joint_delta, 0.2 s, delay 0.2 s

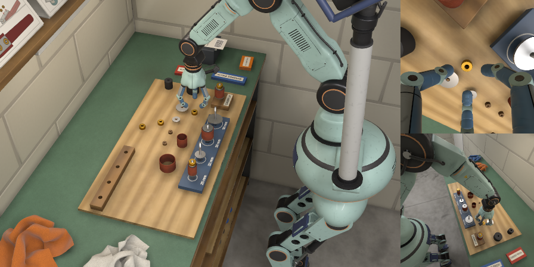R joints 8 30 105 2 39 -111, 468 -69 72, -1 0 -100, -20 98 1, 49, tips 0 -32 147, 28 16 147, -28 16 147. Torso joints 287. Base. Camera 49 1290 1268, 20 -69 -69, -96 -28 0

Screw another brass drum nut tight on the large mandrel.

R499506502494490486501t500500500i500500500m500500500 B500500500
